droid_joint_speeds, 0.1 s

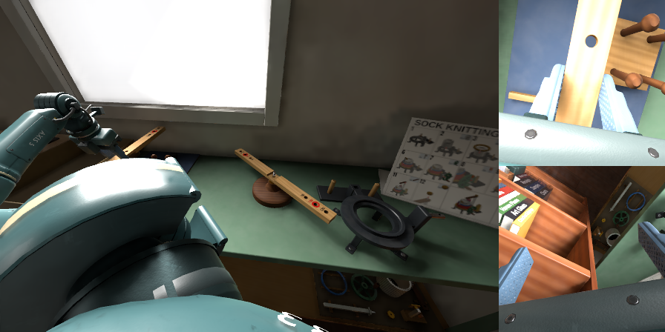R joints -24 139 53 89 -45 104 -143, 398 -257 406, 0 0 -100, 0 100 0, 110. L joints 102 142 -79 90 -97 88 -9, 20 730 161, 24 25 -94, 71 -70 0, 36. Torso joints 335. Base. Head 52 36. Camera 83 69 478, 49 64 -59, 79 -61 0

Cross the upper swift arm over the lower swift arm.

[0.01, 0.03, 0.01, -0.07, 0.02, 0.05, -0.02, 0.00, -0.08, -0.03, 0.02, 0.81, 0.12, 0.05, 0.61, 1.00, -0.020, 0.000, 0.000, 0.00, 0.00, 0.00]
